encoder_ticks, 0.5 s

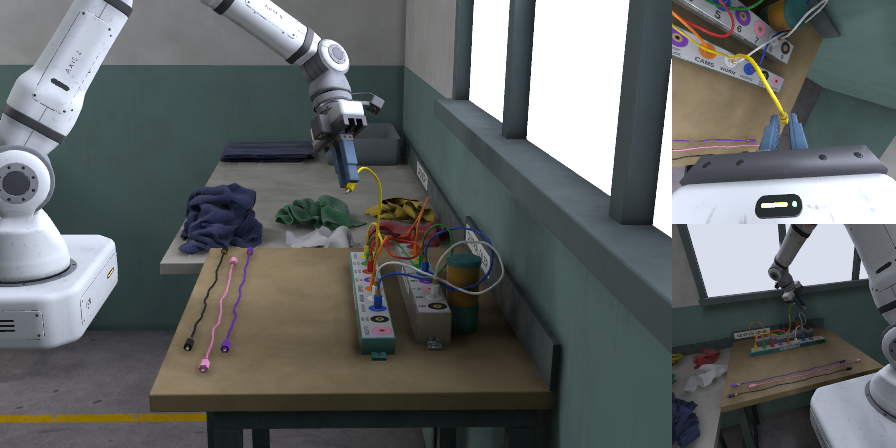R joints -20 26 99 -40 63 10, 600 58 1121, 18 -55 -82, 45 -69 56, 13. Torso joints 569. Camera 532 -1305 1420, 3 96 -27, 100 -3 0
1822,2342,3175,1591,2770,2167,13,569

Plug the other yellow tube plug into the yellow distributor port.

1773,2452,3032,1533,2606,2570,0,569
